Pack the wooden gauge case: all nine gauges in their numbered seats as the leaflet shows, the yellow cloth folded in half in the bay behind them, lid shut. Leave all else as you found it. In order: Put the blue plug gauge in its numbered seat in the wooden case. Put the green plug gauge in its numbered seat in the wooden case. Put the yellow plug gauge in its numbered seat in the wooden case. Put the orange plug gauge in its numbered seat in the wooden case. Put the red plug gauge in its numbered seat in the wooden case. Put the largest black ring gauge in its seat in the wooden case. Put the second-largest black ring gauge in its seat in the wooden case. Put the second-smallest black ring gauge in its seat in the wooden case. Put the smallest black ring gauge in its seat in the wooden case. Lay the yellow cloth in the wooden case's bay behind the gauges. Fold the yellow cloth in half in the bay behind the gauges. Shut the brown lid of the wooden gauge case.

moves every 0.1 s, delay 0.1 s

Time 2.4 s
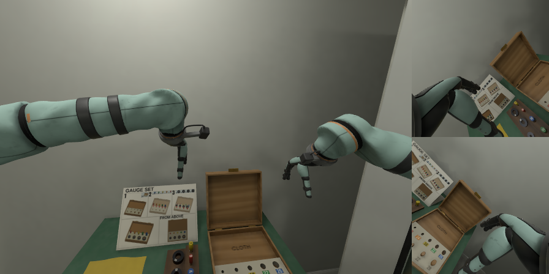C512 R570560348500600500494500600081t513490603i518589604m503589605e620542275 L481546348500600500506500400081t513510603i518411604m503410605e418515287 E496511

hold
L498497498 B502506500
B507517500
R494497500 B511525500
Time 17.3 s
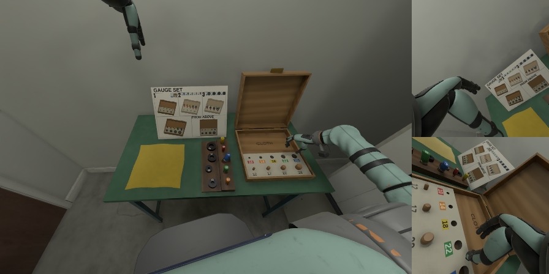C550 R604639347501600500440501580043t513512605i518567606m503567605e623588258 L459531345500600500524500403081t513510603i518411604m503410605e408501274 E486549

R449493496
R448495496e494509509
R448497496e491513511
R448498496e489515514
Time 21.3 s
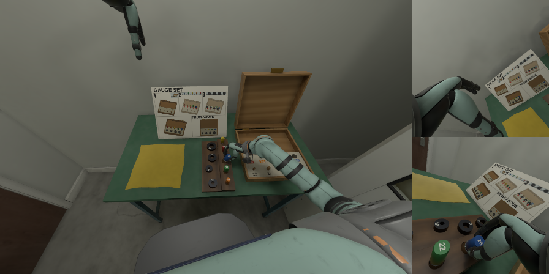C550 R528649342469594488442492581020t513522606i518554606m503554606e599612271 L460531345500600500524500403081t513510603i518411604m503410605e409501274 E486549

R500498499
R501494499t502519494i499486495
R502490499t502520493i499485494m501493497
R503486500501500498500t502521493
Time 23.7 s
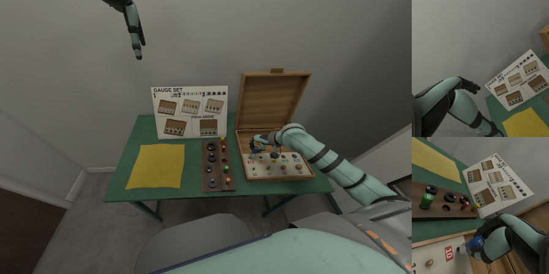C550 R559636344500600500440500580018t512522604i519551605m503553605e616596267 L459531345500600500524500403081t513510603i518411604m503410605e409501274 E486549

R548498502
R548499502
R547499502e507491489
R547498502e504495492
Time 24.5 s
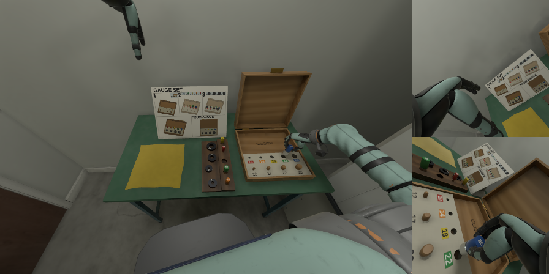C550 R604637347499600500440500580018t513522604i519551605m503553605e624586258 L459531345500600500524500403081t513510603i518411604m503410605e409501274 E486549

R529510500
R523510500
R516509500
R508504499
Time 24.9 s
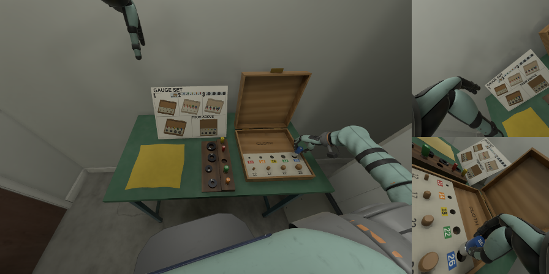C550 R617642348500600500440500580018t513522604i519551605m503553605e623587259 L459531345500600500524500403081t513510603i518411604m503410605e408501274 E486549

hold
hold
hold
R499498499
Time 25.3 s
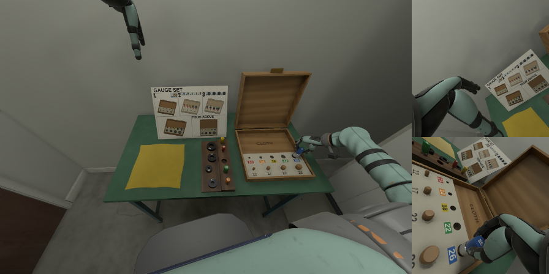C550 R618643348500600500440500580018t513522604i519551605m503553605e623588260 L459531345500600500524500403081t513510603i518411604m503410605e408501274 E486549

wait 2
Rt504521492m500492496
hold
R500499499
R500500499
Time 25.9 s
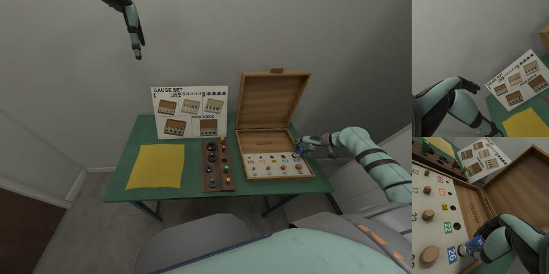C550 R618643348500600500440500580017t513522604i519552605m503552605e622588260 L459531345500600500524500403081t513510603i518411604m503410605e408501274 E486549

R500502499t503522493i498485494
R499503499
R499505499
R499508499
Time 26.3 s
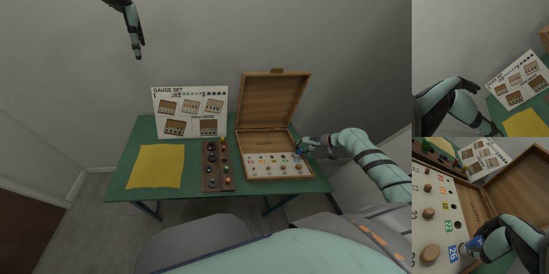C550 R619645348500600500440500580017t514522604i519552605m503552604e622589260 L459531345500600500524500403081t513510603i518411604m503410605e408501274 E486549

R499509498
R499508498
R499505499
R500501499
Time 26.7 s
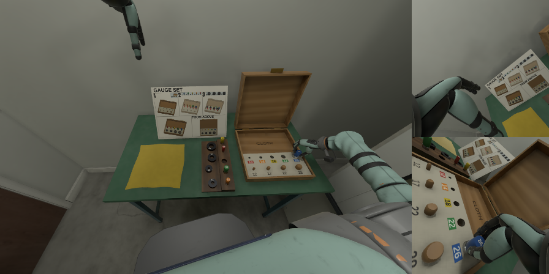C550 R618650348500600500440500580017t514522604i519552605m503552604e620592261 L459531345500600500524500403081t513510603i518411604m503410605e408501274 E486549

hold
R499498498
hold
hold
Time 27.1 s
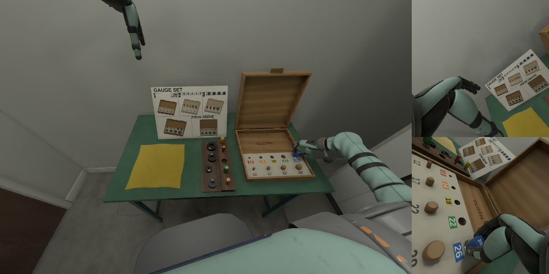C550 R618651348500600500440500580017t514522604i519552605m503552604e620592261 L459531345500600500524500403081t513510603i518411604m503410605e408501274 E486549

R500499499t501516495i498488496m501495498
Rt500506499i499496499m500498500
R499499498t500499500i500501500m500501500
R499498498t500499500i501501500m500501500
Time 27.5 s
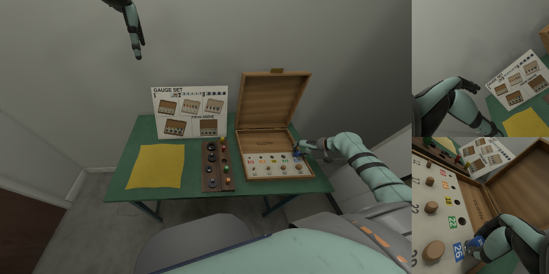C550 R619651348500600500440500580018t514522604i518552605m503553605e620592261 L459531345500600500524500403081t513510603i518411604m503410605e409501274 E486549

R499493499t500498500i501502500m500502500
R499485499t500498500i500502500m500502500
R498472498t500495500i500507500m500506500
R493463497t500490500i500512500m500511500
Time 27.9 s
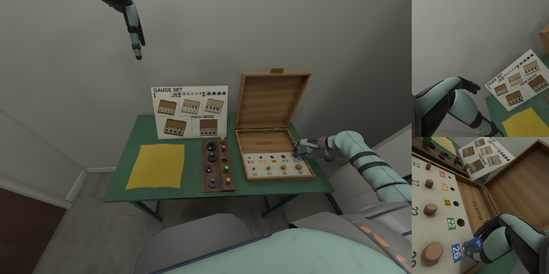C550 R618648348500600500440500580023t514520604i519555605m503555605e621591261 L459531345500600500524500403081t513510603i518411604m503410605e408501274 E486549

R477470493t499486500i500516500m500515500
R460484489t499487500i499515500m501515500
R452494488
R449499488t500496500e499505493
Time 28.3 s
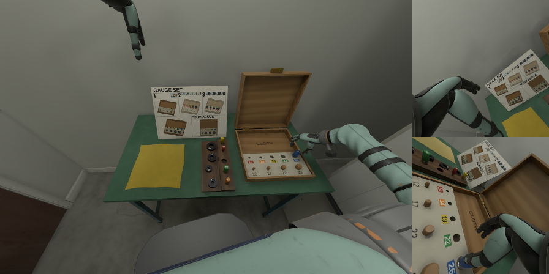C550 R609637346501600500440501580050t513507605i518570606m503570605e625584256 L459531345500600500524500403081t513510603i518411604m503410605e408501274 E486549

R449501488m500502500e497508496
R449502487e496509499
R449501487e495510501
R449501487e492514505
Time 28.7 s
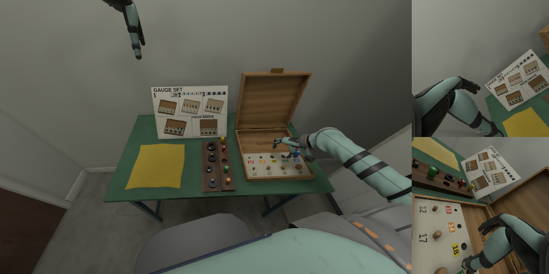C550 R587637341501600500440501580059t513503605i518575606m503575605e624586254 L459531345500600500524500403081t513510603i518411604m503410605e409501274 E486549

R449501487e490517507
R449501487e487520509
R450501487e484523510
R450501487e481525511
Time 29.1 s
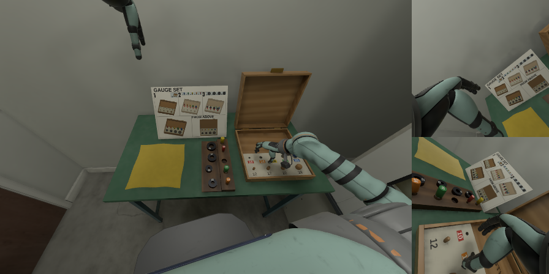C550 R564639336501600500440500580059t513503605i518575606m503575605e620594257 L459531345500600500524500403081t513510603i518411604m503410605e409501274 E486549

R450501487e477526512
R450501487
R450501488
R452501488
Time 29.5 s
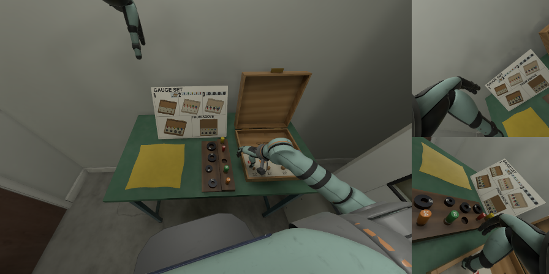C550 R542640330501600500440500580059t513503605i518575606m503575605e610605263 L459531345500600500524500403081t513510603i518411604m503410605e409501274 E486549

R462500490
R474499493
R487499496
hold
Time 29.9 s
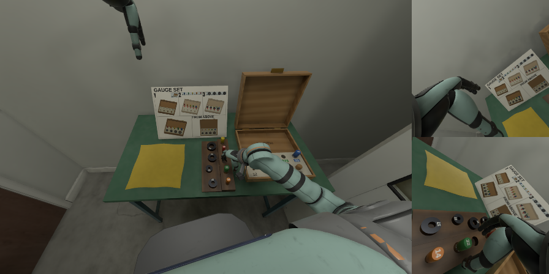C550 R526641327501600500440500580059t513503605i518575606m503575605e599613268 L460531345500600500524500403081t513510603i518411604m503410605e409501274 E486549

hold
hold
hold
hold
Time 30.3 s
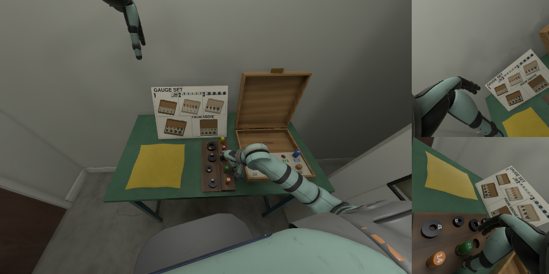C550 R525641326500600500440500580059t513503605i518575606m503575605e598614268 L460531345500600500524500403081t513510603i518411604m503410605e409501274 E486549

hold
hold
R499505499t500506500i500496500m500494500
R499513499t500511500i500490500m500489500
R500517499t500512500i500489500m500488500
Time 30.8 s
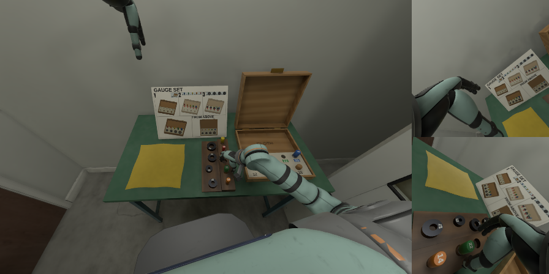C550 R525643326500600500440500580055t513506605i518573606m503572605e598614267 L460531345500600500524500403081t513510603i518411604m503410605e409501274 E486549

R500517499t500511500i500489500m500488500
R499514499t500510500i500488500m500488500
R499508499t500510500i500487500m500488500
R500503498t500510500m500495500
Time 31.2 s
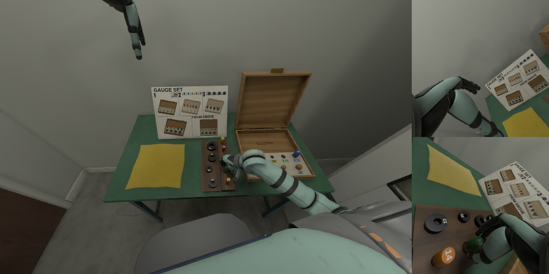C550 R525650326500600500440500580027t513519605i518559606m503557605e597615265 L460531345500600500524500403081t513510603i518411604m503410605e409501274 E486549

Rt500509500i500493500m500495500
R500499499t500503499i500496499m500498499
Rt501511496i500490496m500494497
Rt502519492i499485494m500492496
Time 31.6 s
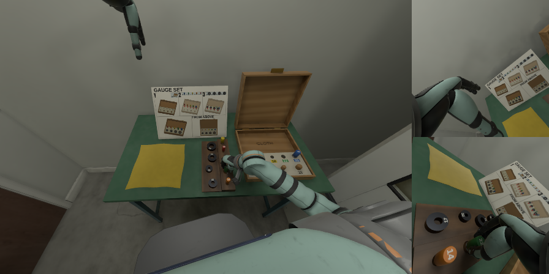C550 R525651326500600500440500580018t513523605i518553606m503553606e597615264 L460531345500600500524500403081t513510603i518411604m503410605e409501274 E486549

R500498499t502519493i499488495
R500492499t501517494i499489496m501494498
R499485499t501517495
R499475499m501493498
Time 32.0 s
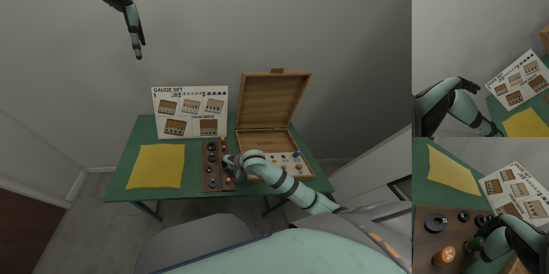C550 R525649326500600500440500580016t513524604i518551605m503552605e597615264 L460531345500600500524500403081t513510603i518411604m503410605e409501274 E486549

R502467500t502518495i499488496e502495510
R515468503t502520493i499486495m500492497e512489507
R529474507t502523491i499485494m500491496
R539486509t502524491i499484494
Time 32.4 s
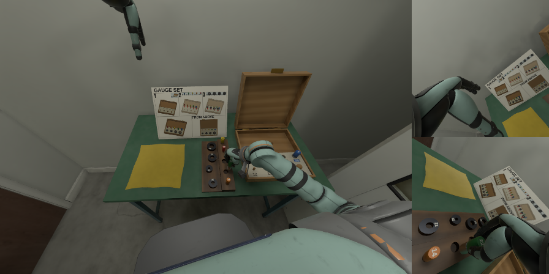C550 R530637328500600500440500580016t513524604i518551605m503552605e600612268 L460531345500600500524500403081t513510603i518411604m503410605e409501274 E486549

R545496511
R547500511
R546500511e521480485
R545499512e518482486
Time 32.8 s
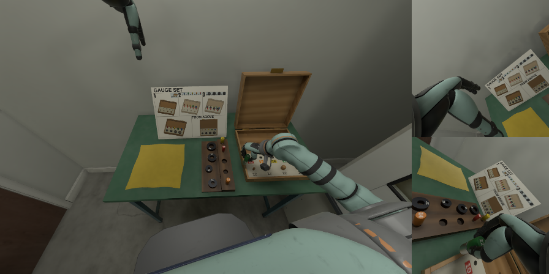C550 R546635332500600500440500580015t513524604i518551605m503552605e613602263 L460531345500600500524500403081t513510603i518411604m503410605e409501274 E486549

R545499512e516482488
R546500512t502522492i499485494e513483490
R546500511e511485492
R546500511e509487494
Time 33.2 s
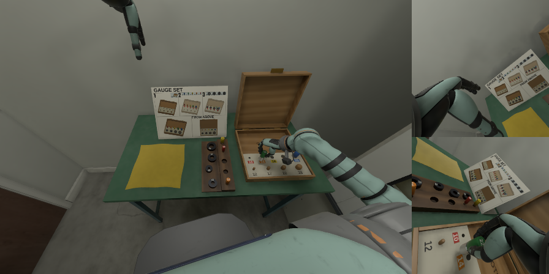C550 R567636338500600500440500580015t513524604i518551605m503552605e620594258 L459531345500600500524500403081t513510603i518411604m503410605e409501274 E486549

R545500511e506490497
R544500511e504493500
R541503510i498487494
R535507508
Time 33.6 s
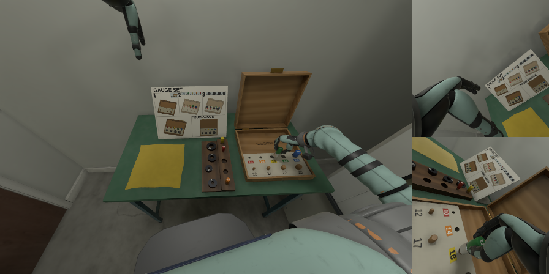C550 R590637344499600500440500580015t513524604i519550605m503552605e623589256 L459531345500600500524500403081t513510603i518411604m503410605e409501274 E486549

R528510507
R521512505
R514510503t503523491i499486494
R507505500
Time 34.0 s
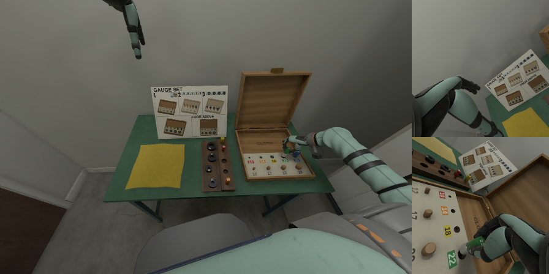C550 R602642347500600500440500580015t513524604i518550605m503552605e622590258 L459530345500600500524500403081t513510603i518411604m503410605e409501274 E486549

hold
hold
R499497499
hold
hold
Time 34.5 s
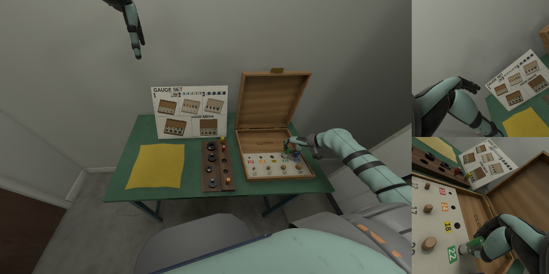C550 R603643347500600500440500580014t513524604i518550605m503552605e622591258 L459530345500600500524500403081t513510603i518411604m503410605e409501274 E486549

R499499500
R499500500
R499502500
R499504499m501490495
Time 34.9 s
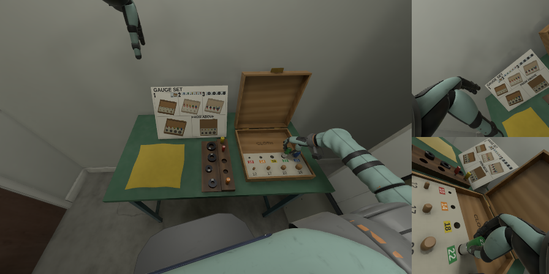C550 R603644348500600500440500580014t513524604i518550605m503552605e621591258 L459530345500600500524500403081t513510603i518411604m503410605e409501274 E486549

R499506498
R499508498
R499509499
R499508499
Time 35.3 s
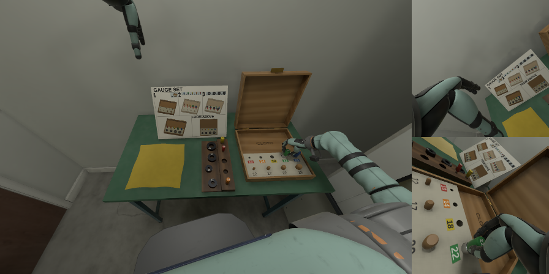C550 R603648348500600500440500580014t513524604i518550605m502552605e620593259 L459530345500600500524500403081t513510603i518411604m503410605e409501274 E486549

R500505499
hold
R499498499
hold
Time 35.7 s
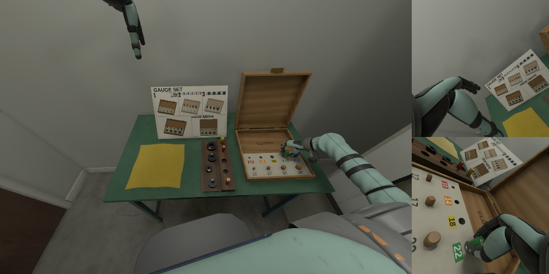C550 R603651348500600500440500580014t514524604i518550605m502552605e619595259 L459530345500600500524500403081t513510603i518411604m503410605e409501274 E486549

hold
R499499499t500512496i499492497m501495498
R499500499t501500500i500499500m500499500
Rt500499500i500501500m500501500
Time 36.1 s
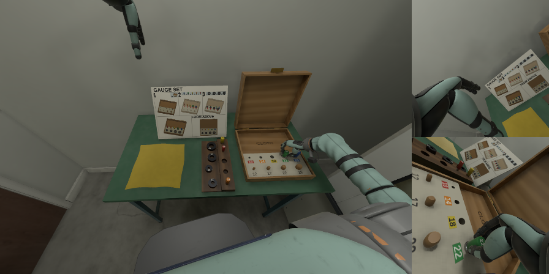C550 R603651348500600500440500580015t513524604i518550605m502552605e619595259 L459530345500600500524500403081t513510603i518411604m503410605e409501274 E486549

R500498498t500499500i500502500m500502500
R500493498t500499500i500502500m500503500
R500485499t500498500i500503500m500503500
R498472499t500492500i500510500m500509500
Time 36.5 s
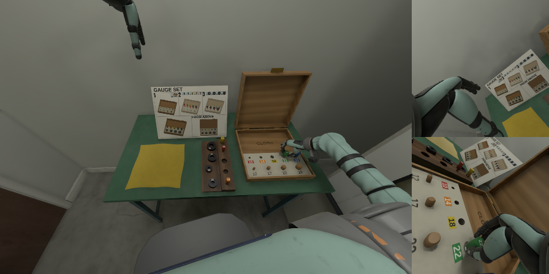C550 R603649348500600500440500580020t514521604i518553605m502554605e619594259 L459530345500600500524500403081t513510603i518411604m503410605e409501274 E486549

R494463500t499488500i500515500m501513500
R478470505t499484500i499518500m501517500
R462482510t499489500e497499514
R454493512
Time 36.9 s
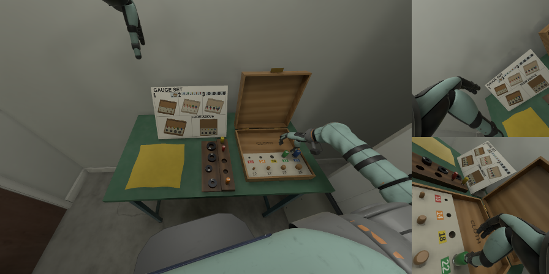C550 R597637350501600500440500580049t513509605i518570605m503569605e623588260 L459530345500600500524500403081t513510603i518411604m503410605e408501274 E486549

R451499513
R451501513
R451501513
R451501512e479517524
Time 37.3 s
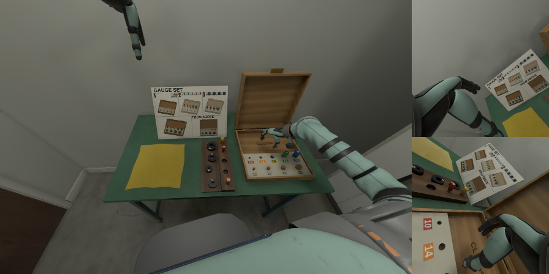C550 R576638356501600499440501580057t512505604i517574605m503574605e618592269 L459531345500600500524500403081t513510603i518411604m503410605e409501274 E486549

R450501512e476518524
R451501512e474516525
R451501513e471515525
R451501513
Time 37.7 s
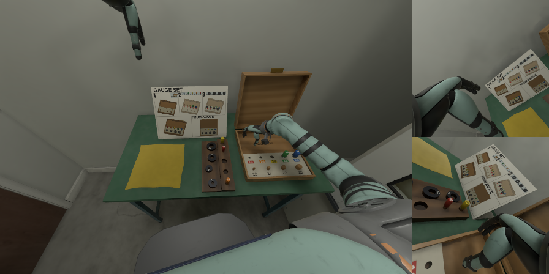C550 R554639362500600500440501580057t512505604i517574605m503574605e608598281 L459531345500600500524500403081t513510603i518411604m503410605e409501274 E486549

R451501513
R452501512
R454501511
R463500508
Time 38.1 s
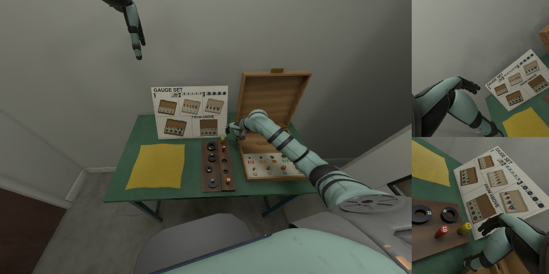C550 R533641368500600499440501580057t512505604i517574605m503574605e594603292 L460531345500600500524500403081t513510603i518411604m503410605e409501274 E486549

R475499505
R488499502
hold
R500498499
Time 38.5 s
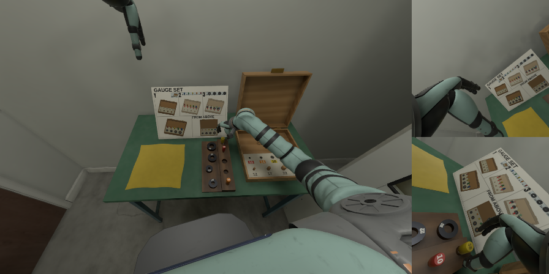C550 R524641371500600500440501580057t512505604i517574605m503574605e585605297 L460531345500600500524500403081t513510603i518411604m503410605e409500273 E486549

hold
hold
hold
R500505499t500506500i500494500m500494500
R501512499t500512500i500489500m500489500
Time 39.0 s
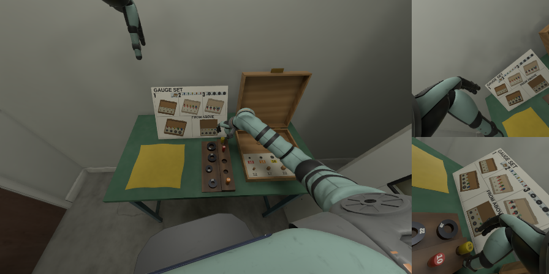C550 R523641371500600500440500580057t512505604i517574605m503574605e585605297 L460531345500600500524500403081t513510603i518411604m503410605e409501274 E486549

R501517499t500512500i500488500m500488500
R500518498t500511500i500488500m500488500
R500513498t500510500i500488500m500488500
R500508499t500510500i500488500m500488500
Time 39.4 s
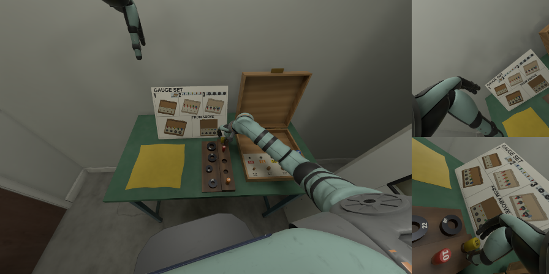C550 R524649371500600500440500580033t512516605i517561605m503561605e584607296 L460531345500600500524500403081t513510603i518411604m503410605e409501274 E486549

R499503499t500510500i500494500m500494500
Rt500505500i500494500m500494500
Rt501503499i500496499m500498499
Rt501510496i500491496m500495497
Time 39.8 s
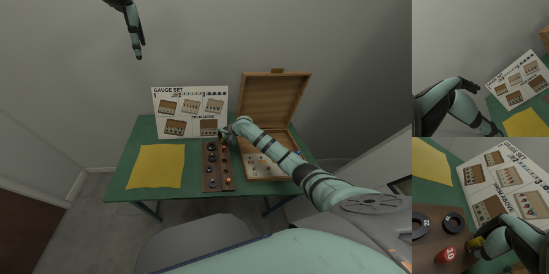C550 R524651371500600500440500580016t512524605i518553606m503552606e583607295 L460531345500600500524500403081t513510603i518411604m503410605e409501274 E486549

Rt502519492i499487494m501493496
R500498499t502521492
R500492499t502521492i499487495m501493497
R500485499
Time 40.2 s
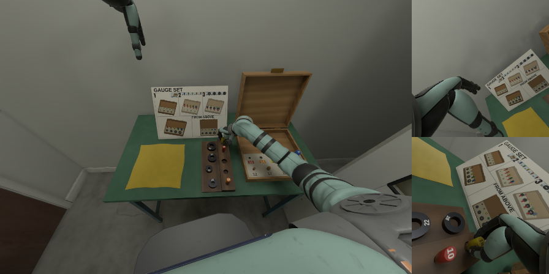C550 R524651371500600500440500580014t513524604i517550605m504551605e583607295 L460531345500600500524500403081t513510603i518411604m503410605e409501274 E486549

R500473499
R503463497
R518467491
R535477486e529493486
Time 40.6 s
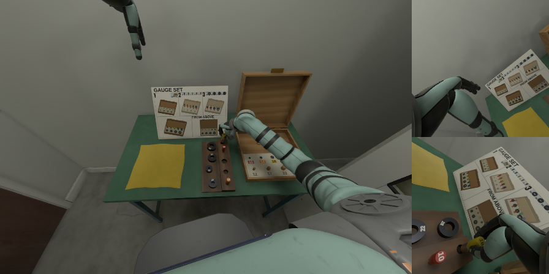C550 R525641371500600500440500580014t513525604i517551605m504551605e586604297 L460531345500600500524500403081t513510603i518411604m503410605e409501274 E486549

R545488482
R549497480
R551501480
R550501480
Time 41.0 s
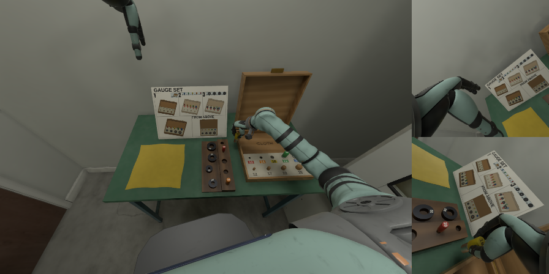C550 R540635365500600500440500580014t513525604i517551605m504551605e601601287 L460531345500600500524500403081t513510603i518411604m503410605e409501273 E486549

R550500480
R549500480e526488468
R549501480
R548503481
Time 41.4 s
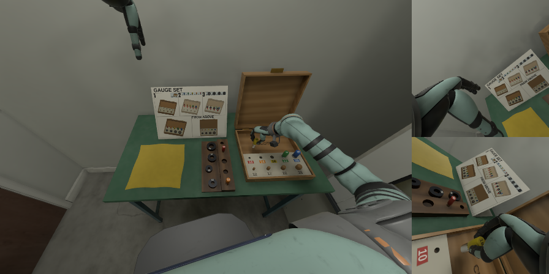C550 R565636356500600500440500580013t513525604i517550605m504551605e614595273 L459531345500600500524500403081t513510603i518411604m503410605e409501274 E486549

R541507483
R533511486
R524513490
R516513493
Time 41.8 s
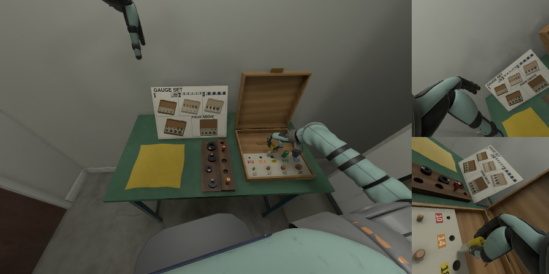C550 R583639349500600500440500580013t513525604i517550605m504551605e620591262 L459530345500600500524500403081t513510603i518411604m503410605e409501274 E486549

R508507496
R502501498
hold
R499498498
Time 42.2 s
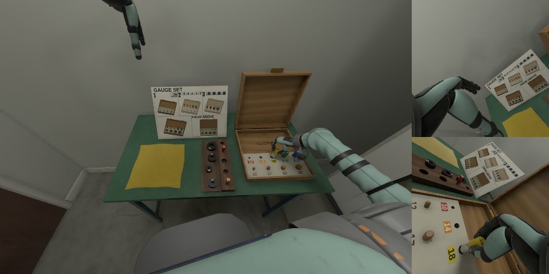C550 R588643347500600500440500580013t513525604i517550605m504551605e620592259 L459531345500600500524500403081t513510603i518411604m503410605e409501274 E486549

hold
hold
hold
R499499500
R499500500t501520493m500492497
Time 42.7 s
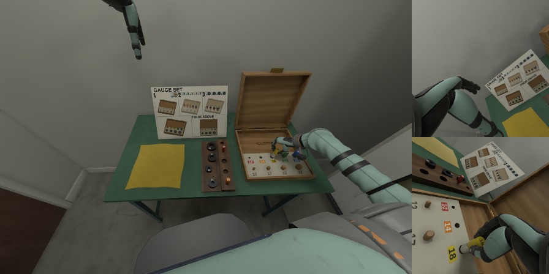C550 R588644347500600500440500580013t513525604i517550605m504551605e621592259 L459531345500600500524500403081t513510603i518411604m503410605e409501274 E486549

R499502500
R499504499
R499506498
R500508499
